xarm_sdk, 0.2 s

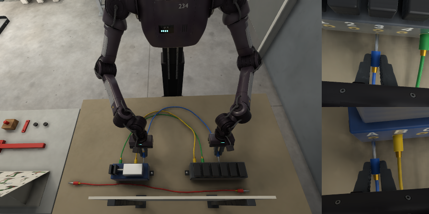R 562 -171 51, 37 0 -93, 1 -100 0, 14. L 560 209 50, 37 0 -93, 0 -100 0, 14. Base. Camera 789 -28 922, -50 -5 -86, 0 100 -6
right.set_servo_cartesian([561.9, -170.9, 50.6, -179.8, -21.8, 0.3])
right.set_gripper_position(111)
left.set_servo_cartesian([560.2, 209.0, 49.7, -179.9, -22.0, 0.2])
left.set_gripper_position(111)
base.move(0.0, 0.0, 0.0)

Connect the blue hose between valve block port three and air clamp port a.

right.set_servo_cartesian([569.4, -171.4, 50.6, -179.9, -21.8, 0.3])
right.set_gripper_position(0)
left.set_servo_cartesian([567.8, 208.4, 50.6, -180.0, -22.0, 0.2])
left.set_gripper_position(0)
base.move(-0.1, 0.0, 0.0)
